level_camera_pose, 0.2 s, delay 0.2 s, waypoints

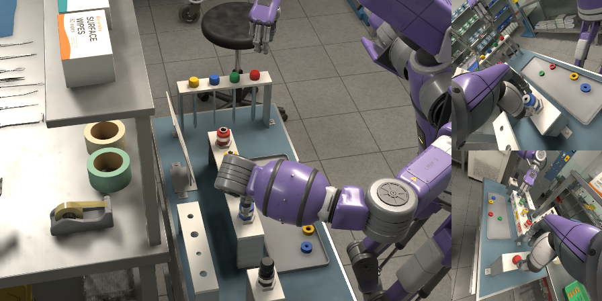R 112 994 1493, -1 100 1, -39 0 -92, 40, tips 15 19 124, 24 74 125, 6 74 126, -9 41 66. L 54 1114 1034, 0 100 1, -13 1 -99, 26, tips 15 -26 124, 24 -67 125, 6 -66 126, -10 -43 56. Base. Camera 1268, 0 68 74, 100 -1 0
R528749623499600501461500408040t500500500i500500500m500500500r500500500 L514778509500600501487501401026t500500500i500500500m500500500r500500500 B500500500

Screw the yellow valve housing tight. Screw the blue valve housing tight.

L513778509500600501447501415012t499489497i499505499m500505499
